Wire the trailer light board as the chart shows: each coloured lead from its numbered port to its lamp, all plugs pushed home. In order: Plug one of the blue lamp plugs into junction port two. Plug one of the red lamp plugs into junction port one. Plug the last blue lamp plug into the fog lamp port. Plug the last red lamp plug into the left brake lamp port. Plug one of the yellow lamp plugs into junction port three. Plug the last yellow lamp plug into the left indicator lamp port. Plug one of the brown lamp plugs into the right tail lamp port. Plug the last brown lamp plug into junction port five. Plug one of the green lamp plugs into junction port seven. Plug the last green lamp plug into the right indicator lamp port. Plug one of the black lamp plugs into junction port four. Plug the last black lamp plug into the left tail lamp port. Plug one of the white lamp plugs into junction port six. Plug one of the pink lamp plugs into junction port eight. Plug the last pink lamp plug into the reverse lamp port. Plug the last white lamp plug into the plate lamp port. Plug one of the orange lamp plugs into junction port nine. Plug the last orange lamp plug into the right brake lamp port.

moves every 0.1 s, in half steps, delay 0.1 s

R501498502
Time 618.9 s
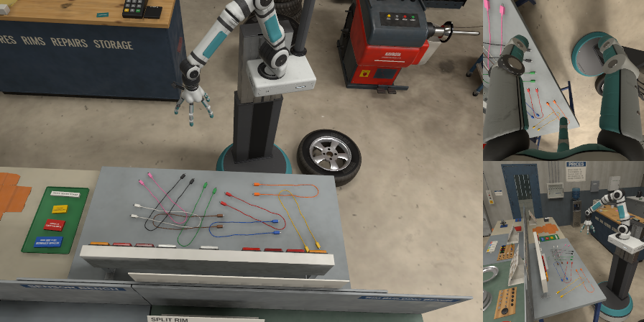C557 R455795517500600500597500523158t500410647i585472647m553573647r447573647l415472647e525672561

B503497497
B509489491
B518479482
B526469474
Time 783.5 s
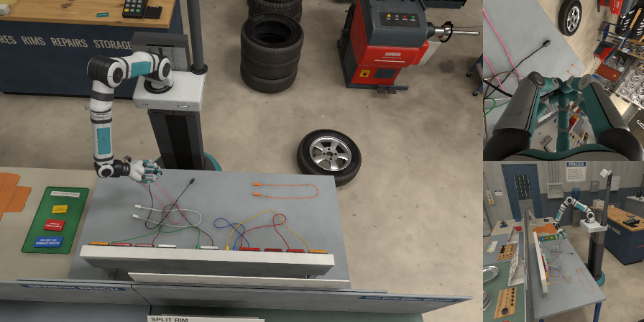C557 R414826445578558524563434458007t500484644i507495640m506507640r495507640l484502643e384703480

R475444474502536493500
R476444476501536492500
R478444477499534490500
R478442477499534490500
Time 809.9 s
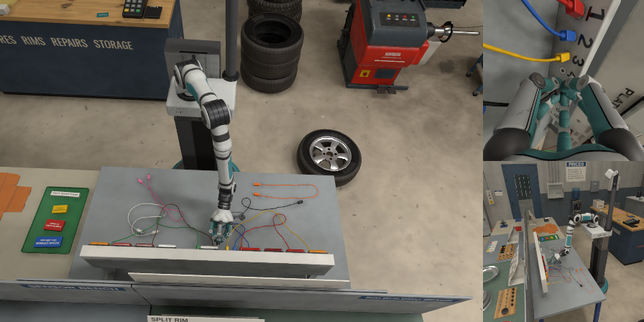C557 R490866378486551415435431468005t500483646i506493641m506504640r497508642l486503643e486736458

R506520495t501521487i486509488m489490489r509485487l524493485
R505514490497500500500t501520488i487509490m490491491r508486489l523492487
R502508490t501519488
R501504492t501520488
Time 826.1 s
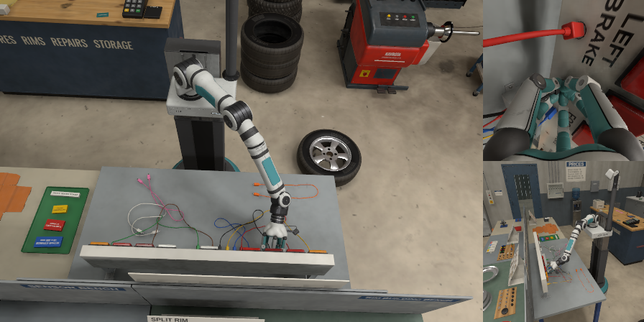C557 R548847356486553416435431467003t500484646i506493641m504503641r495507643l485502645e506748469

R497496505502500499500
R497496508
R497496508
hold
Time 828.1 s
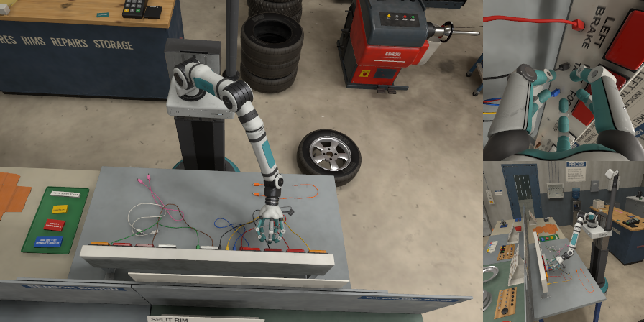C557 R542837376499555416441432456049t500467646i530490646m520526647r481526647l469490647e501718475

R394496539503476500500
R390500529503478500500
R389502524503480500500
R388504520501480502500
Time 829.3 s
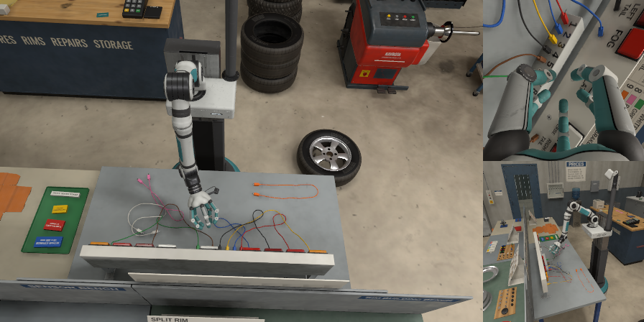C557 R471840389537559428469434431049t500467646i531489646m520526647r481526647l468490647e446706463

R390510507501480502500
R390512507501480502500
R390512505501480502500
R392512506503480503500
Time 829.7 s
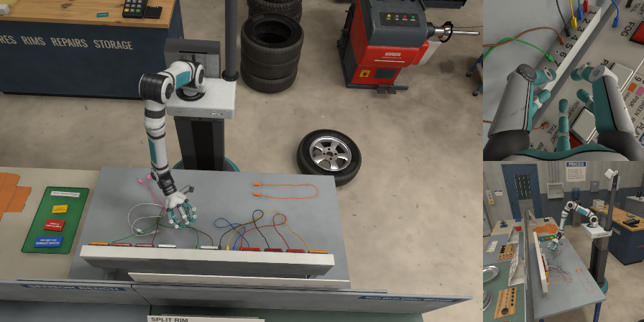C557 R447843391547560435480435426049t500467646i531489646m520526647r481526647l468490647e425710464

R392512506503480503500
R392516506501480502500
R393518505501478502500
R393520505501478502500
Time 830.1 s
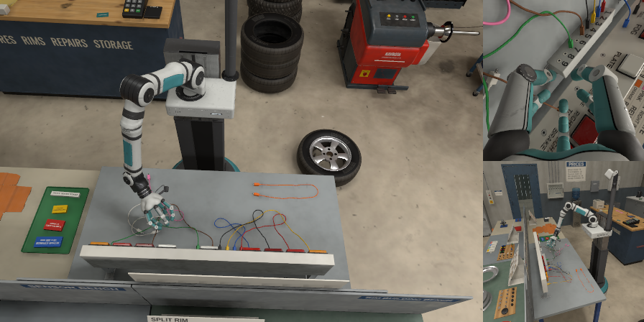C557 R423847392555561443493436424049t500467646i531489646m520526647r481526647l468490647e409719467

R395524503503478503500
R398530504503478503500
R399534502501478502500
R411538500501480502500
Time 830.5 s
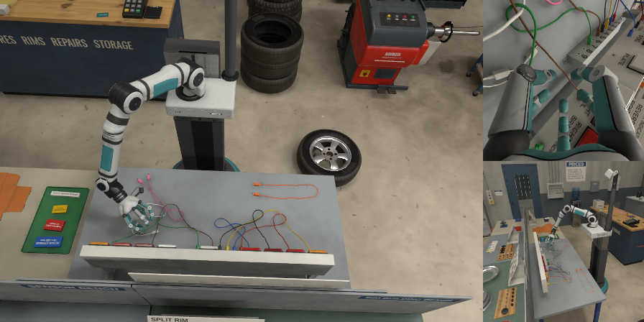C557 R400853392563563455507437423049t500467646i531489646m520526647r481526647l468490647e396735469

R426540497501482504500
R451540495500484503500
R469534495500488503500
R487518498500494503500
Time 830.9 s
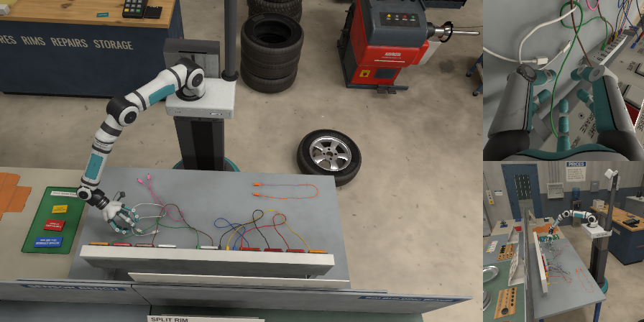C557 R385862392568564465518438424049t500467646i531489646m520526647r481526647l468490647e391754470

R499502498498498501500
R503498500
hold
hold
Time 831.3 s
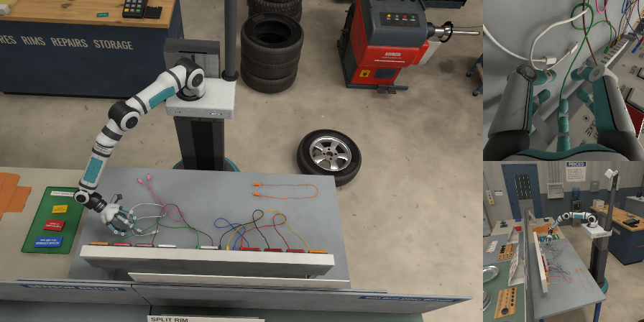C557 R384864391569564466520438424049t500467646i531489646m520526647r481526647l468490647e391756470

hold
R504496502
R506496500
hold
hold
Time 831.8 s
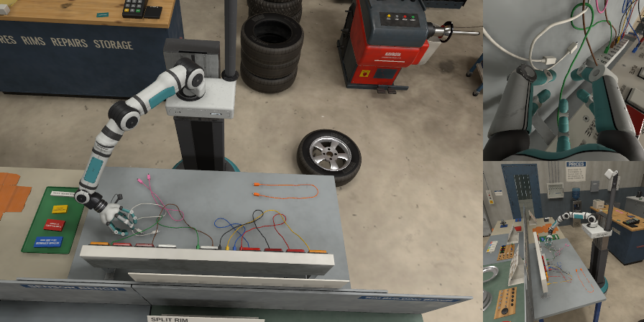C557 R384864391568564466520438424049t500467646i531489646m520526647r481526647l468490647e391755470

R503498503
hold
R505498503t500503500i497501500m497497500r502497500l504501500
R511500504t500506500i494502500m495494500r504494500l507502500
R516504507500498500500t500509500i491503500m494492500r506491500l510503500
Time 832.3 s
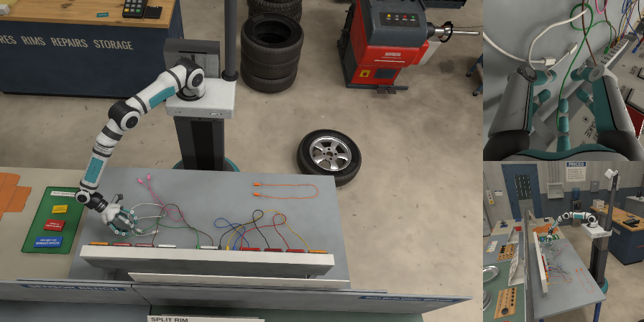C557 R385864391569564466520438424044t500470646i529490646m518524647r482524647l471491647e391754470

R521504509t500511500i490504500m493491500r507490500l511503500
R523506509t500510500i490504500m496495499r504495499l506502499
R524506506t500504500i495502500m496495499r504495499l506502499
R522506507500498500500t500501500m499498500r501499500l502501500
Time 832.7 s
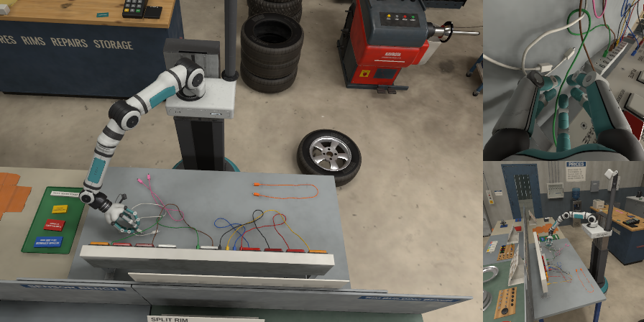C557 R390866393569564466521438424023t500481647i519494647m512516646r488516647l481494646e393753469

R519504507t500505497i492502496m494492496r506492496l509503496
R512508505t500501500i498500500m500499500r501499500l501500500
R505514503t500503499i495501498m497496498r503496498l505501498
R503518503t500508496i489504494m493491494r507491494l511503494
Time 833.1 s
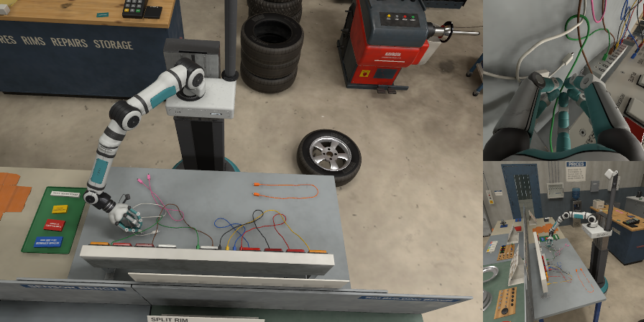C557 R393869394569564467521438424015t500483646i515495646m509512645r491512645l485495645e393753468

R501522502t500499500i501500500m500501500r500501500l499500500
R501520502t500503499i495502498m497496498r503496498l504502498
R503516503t500496503i505499503m503505503r496505503l494499503
R501510502t500493502i509497503m505507503r494508503l491497503
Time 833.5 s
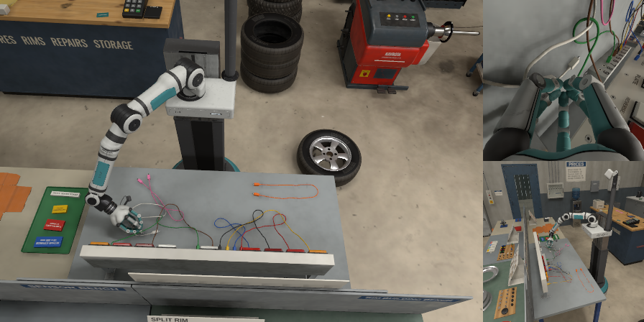C557 R393873394569564467521438425009t500486645i511496644m507510644r493510644l488496644e393758468

R501506502t500489502i512496503m508510503r492511503l488496503
Rt500488500i513496501m508511501r492511501l488496501
Rt500491500m506508500l491497500
Rt500495500i506498500
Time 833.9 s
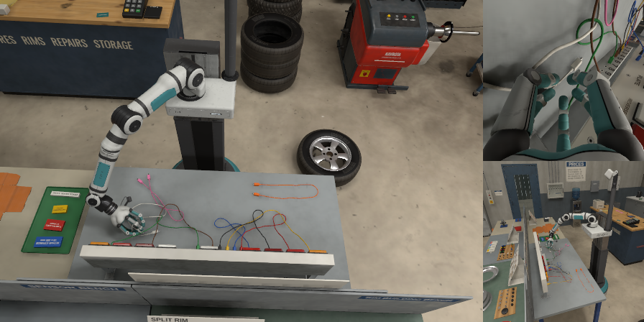C557 R393874394569564467521438425038t500472646i525492646m516521646r484522647l475492646e393759468

hold
hold
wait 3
R500500503
hold
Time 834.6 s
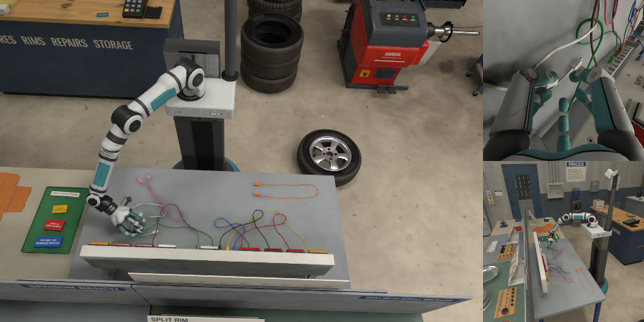C557 R392874394569564467521438425042t500471647i528491647m517524646r483523647l472491646e393759468

R501504502
R503506500
R504508502t500503500i497501500m498497500r502497500l502501500
R501506502t500507500i493502500m496495500r504494500l506502500
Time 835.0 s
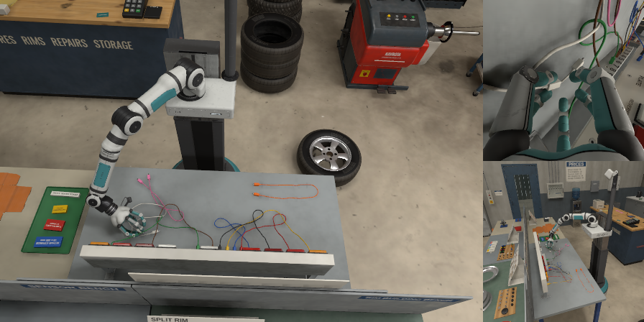C557 R392876393569564467521438425041t500471647i528491647m517523646r483523647l473492646e393761468

R500506503t500510500i490503500m494492500r506492500l508502501
R500506503t500511500i489504500m493491500r507491500l510502501
R501504504t500503500i494502500m497496500r504495500l505500501
Rt500498500i494502500m497496500r504495500l498497500
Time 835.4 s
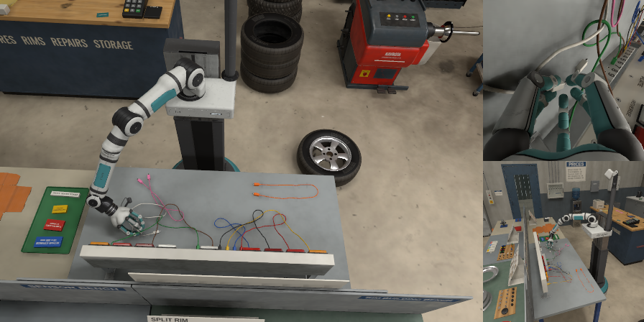C557 R392877394569564467522438425021t500480647i517494647m511515647r490514647l479497648e393762468

Rt500507497i492503496m495494496r505493496l510500495
R501500502t500518491i479507486m487482487r513483486l524504486
R500496503t500527484i471510475m482475476r518475475l535507476
R501488502t500526482i474509476m483476476r517477475l536504473
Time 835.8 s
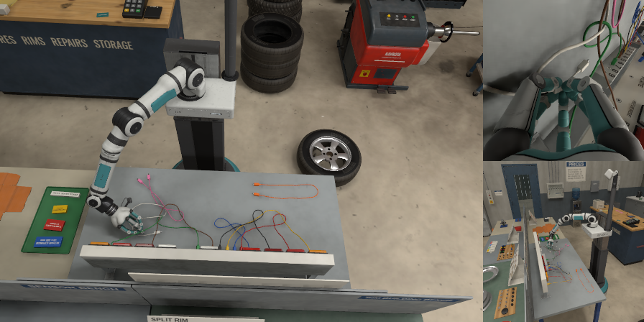C557 R392877394569564467521438424006t500484646i506496642m505507642r495508643l484502644e393763468

R503476500i476510479m484479479r516477477l534501475
R506460500t500520487i483509486m488486487r512482484l527499483
R506452500t500517489i486509489m490489490r510484487l523497486
R506454500
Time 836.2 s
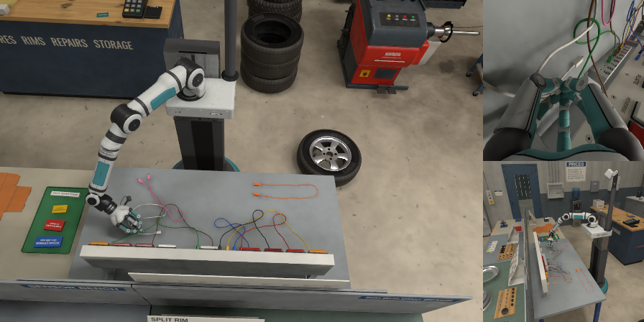C557 R393870394569564467521438425005t500484646i506494641m505505641r496508643l486504644e393755468

R506466500t500517490m490489490r510485488l522497487
hold
Ri487508490r509485488
R501498502
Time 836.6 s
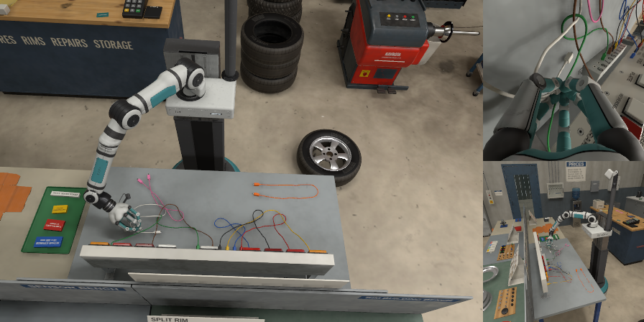C557 R393866393569564467521438424005t500484646i506494641m505505641r496508643l486504644e394751468

Rm491490490
hold
Rt500517490i488508491m491490491r509486489l521497488
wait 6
Rt500516491m491491492r508486490
hold
hold
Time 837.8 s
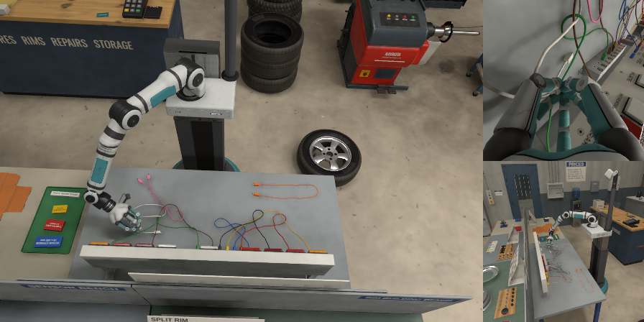C557 R393866393569564467521438425006t500484646i506494642m506505642r496508643l485504644e394751468

hold
R497476508t500517490i487508490m490489490r509485488l522498487
R493452514499502498500t500519489i485509489m489488489r510484487l524498486
R489430520499506496500t500520488i483509487m488486487r511482485l526498484
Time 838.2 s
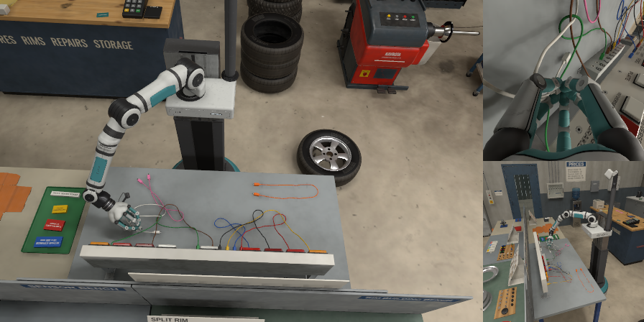C557 R392861394569564466521438425005t500484646i506494642m506505642r496508643l485504644e393746469

R487416525498510494500t500519488i485509488m489488488r510483486l524498485
R485402526496512493500m489487488r511483486l525498485
R487398525495514491500t500522486i481510485m487485486r512480483l528499482
R488396523494516490500t500524484i479511481m485483482r514478479l531499478
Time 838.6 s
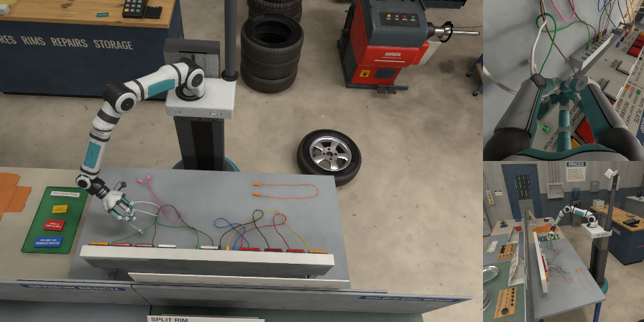C557 R389841399569559458510435425005t500484646i506494642m506505641r496508643l486504644e392727475

R490396522492518488500t500526482i476512478m483480479r516476476l533500475
R490396522492520488500t500524484i479511481m485483482r514478479l530499478
R491398521490522488500t500526482i476512478m484481479r515476476l533500475
R492398518490522488500
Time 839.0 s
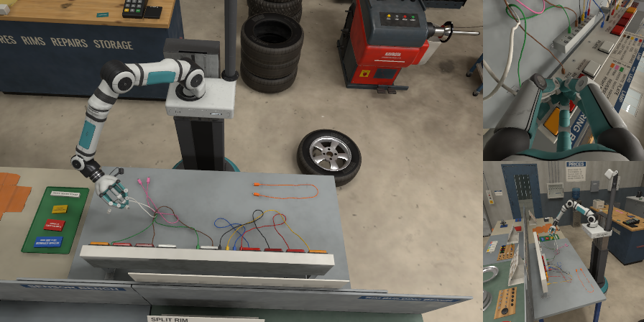C557 R386818403565550443492430429005t500484646i505494642m505504641r497508643l487504644e394710485

R492398518488522486500
R493398516487522488500t500522486i482511485m487486486r511480483l526498482
R495400515487522488500r511480483
R495398515484524487500t500519488i484510487m489489489r509482486l523497485
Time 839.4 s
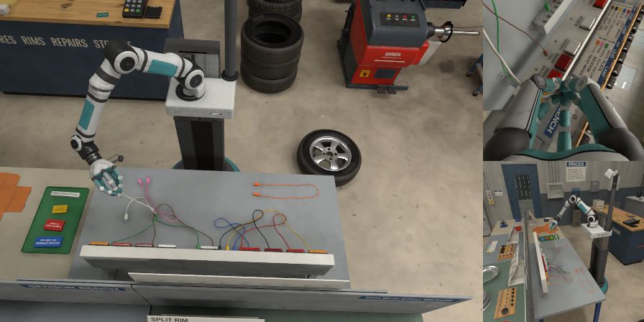C557 R384795406558538428474425439005t500484646i506494642m506504641r497509643l487505644e400695495

R496398517484524487500t500521487i483510486m487487487r510481485l525497484
R497400515484524490500t500523485i480511483m486485484r512479481l528498480
R496400514482524492500t500525483i477512480m484482481r514476478l531499477
R498398513481522490500t500527481i476512478m483481479r515475476l532499475
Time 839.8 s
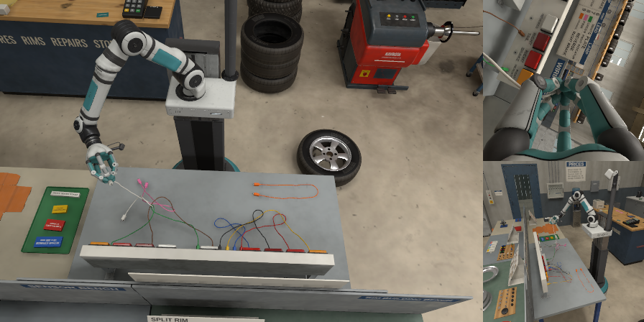C557 R382773409545524414457421455005t500484646i505494642m506503641r497509643l487505644e409683505

R496398511481522490500
R496400511481522493500
R499400511481522493500
R499398511481522493500i476513478
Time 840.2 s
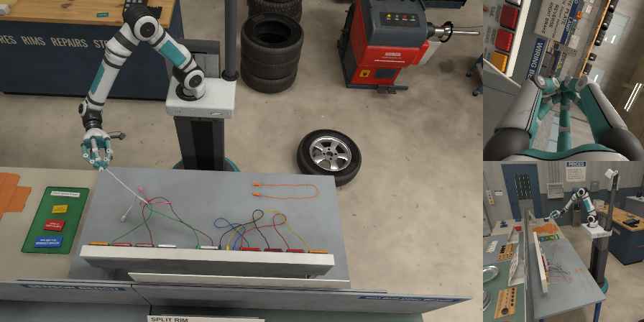C557 R381750410530509405446419475005t500484646i505493642m506503641r498509643l488505643e421675515

R498398510479520494500
R497402508480518496500
R498410507482516497500
R500426506485512497500
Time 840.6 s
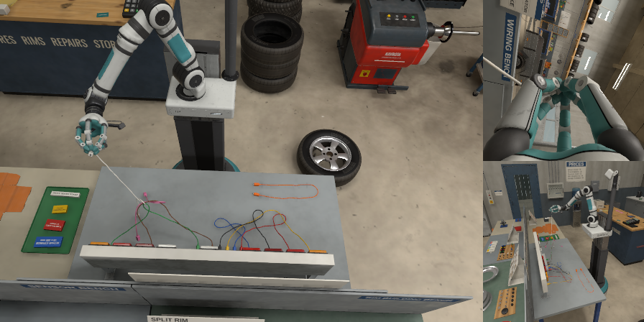C557 R380729412517494402441419495005t500484646i505493642m506503641r498509643l488505643e433670523

R500440506487508498500
R498448504489508499500
R498448504489508499500
R498446504490506501500
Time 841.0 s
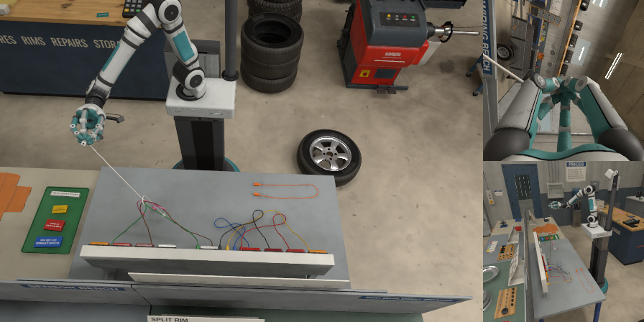C557 R380716412510486402440420506005t500484647i505493642m506503641r498509643l488505643e439668527

R497444505490506501500
R498446507492506499500
R500442506492506499500
R498430504489506499500l530499477
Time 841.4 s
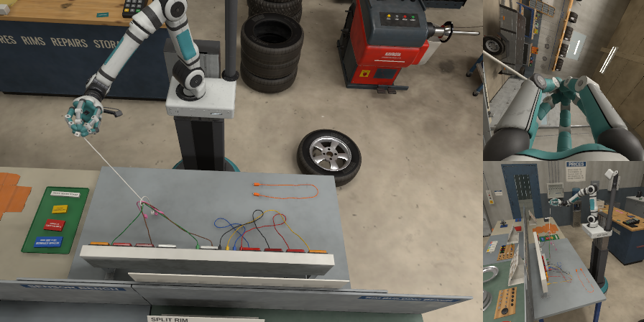C557 R379704413506479402440421513005t500483647i505493642m506502641r499508642l489505643e444668531

R497414505486508499500
R498408507487506500500t500525482l523506480
R500404506487506500500i477512479r512475477
R498414504490506501500t500501501i507502505m500507505r493501504l493497506
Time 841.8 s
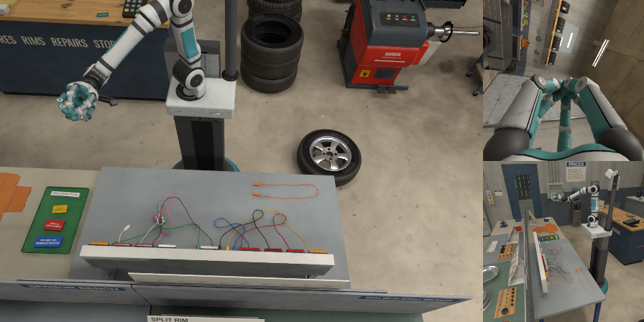C557 R379684414501469405441423524004t500485646i504494641m507503641r499509643l495499641e450667536

R500428503494504500500t500506497i500504500m496502501r498495499l500499501
R498446501496502498500t500516490i487509490m488490490r507483487l514503490
R498464501497502500500t500503500i506501504m500503502r498500501l497499503
R498482501t500502500i504501503m499501501r500498500l498500502
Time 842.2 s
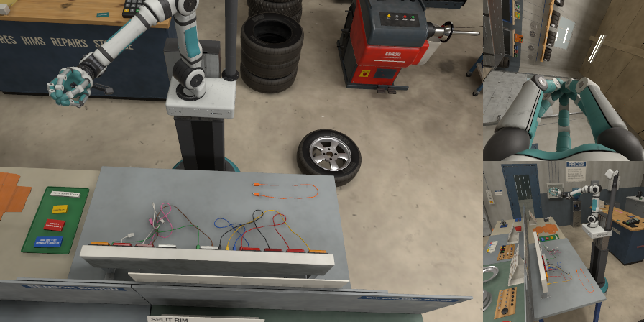C557 R379672414499466406441424528007t500486646i505496642m507508644r495509645l493497643e453667539

Rt500502499i504501502m498500500l499500501
Rt500503499i504500502m498500500r499499500l498500501
Rt500502499i505499502m499500500r499500500l497500501
hold
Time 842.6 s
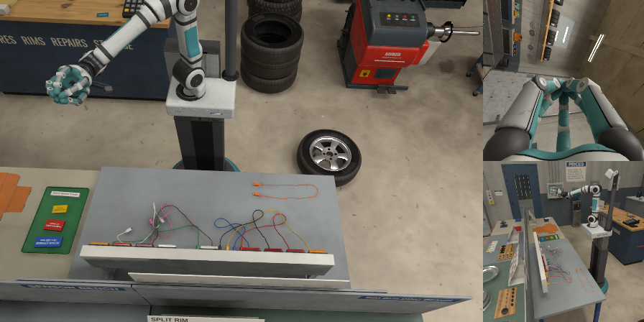C557 R379671414498466406442424528011t500486647i509497645m508511647r493510647l490497646e453667539

Ri503499502
Rl499500501
Rm500499500
hold
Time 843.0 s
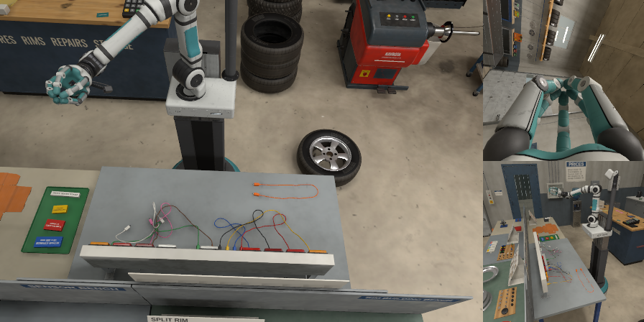C557 R379671414499466406442424528010t500487647i512496647m507511647r492511647l488496647e453667539

Rt500501500
hold
hold
hold
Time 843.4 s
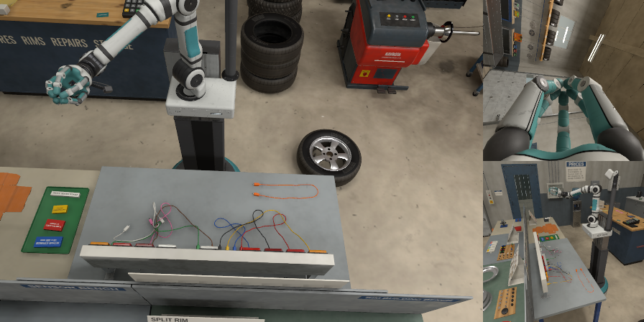C557 R379671414498466406442424528010t500487647i512496647m508510647r492511647l488496647e453667539

hold
hold
hold
hold
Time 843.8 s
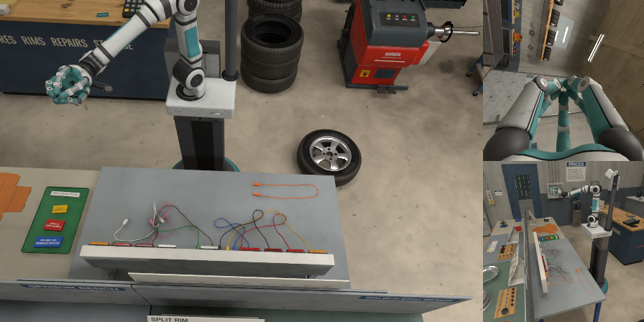C557 R379671414498466406442424528010t500487647i512496647m508510647r492511647l488496647e453667539

hold
hold
R501514504507498499500t500498500i502500500m501502500r499501500l498499500
R507532508514496501500t500495500i505498500m503504500r497504500l495498500
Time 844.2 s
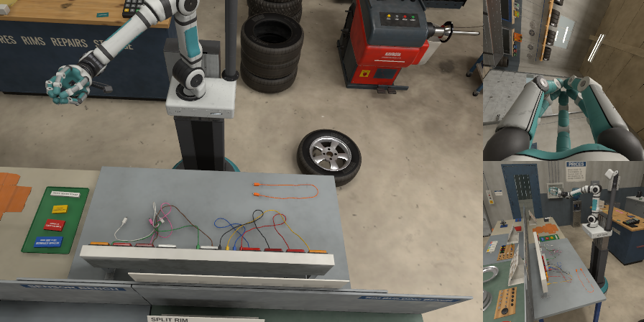C557 R379672414499468405441423526011t500486647i512496647m508511647r492511647l488496647e453667539

R509558511518496500500t500492500i508497500m505507500r495507500l492497500
R510582512520496499500t500490500i511497500m506509500r493509500l490497500
R510596512521494500500m505507500r495507500
R512602511520494501500l495498500
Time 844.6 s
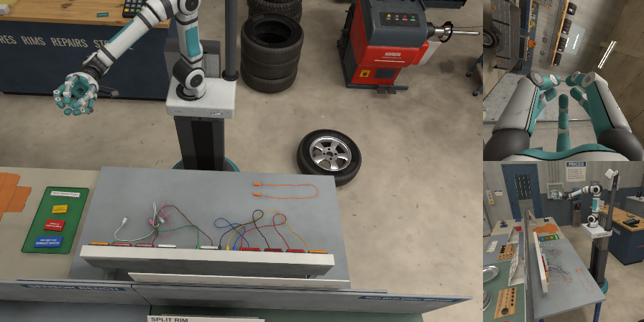C557 R381689417503482402441420513030t500476647i522493646m513519647r486519646l478493646e454667540

R512604511520494501500
R512604511520494501500
R513604512520494501500
R513606512520496501500
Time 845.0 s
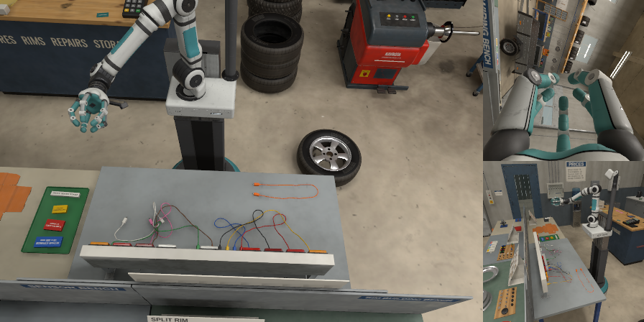C557 R384713419507497400441419498034t500475647i524493647m515521647r485520646l476492647e451667537

R513604512520496501500
R512604511520496501500
R512604511520496501500
R512606511518496500500
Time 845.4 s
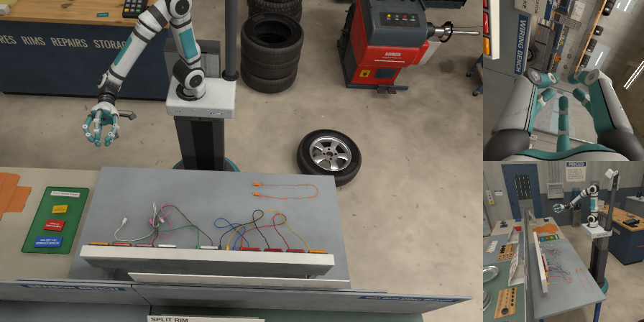C557 R387737421510511401443419485034t500475647i524493647m515521647r485520646l476492647e445667532

R513606512517496501500
R513604512518496503500
R513604512518496503500
R513604512518496503500
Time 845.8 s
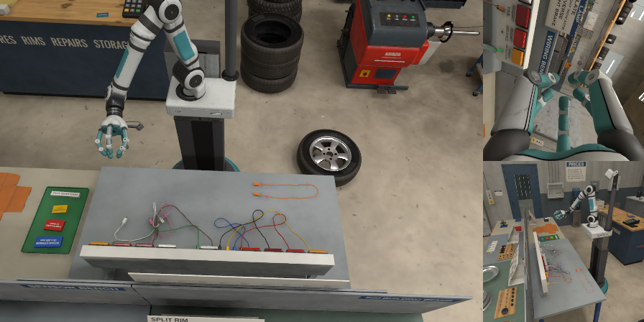C557 R390761424512524404444421473034t500475647i524493647m515521647r485520646l476492647e435669525

R513604512520496501500
R515604511518498503500
R515604511518498503500
R513604512518498503500
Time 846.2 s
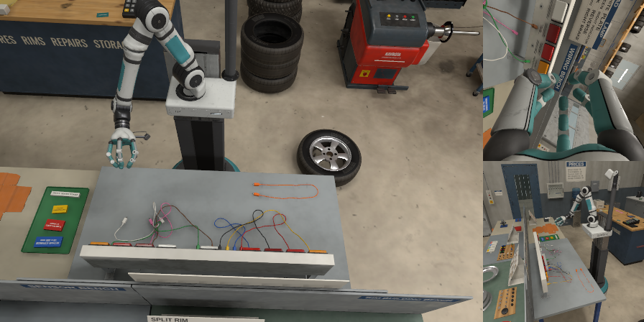C557 R394785426514537408447425461034t500475647i524492647m515521647r485520646l476492647e424674516

R515604514518498503500
R516604513518498503500
R516604513518498503500
R513602512518498503500
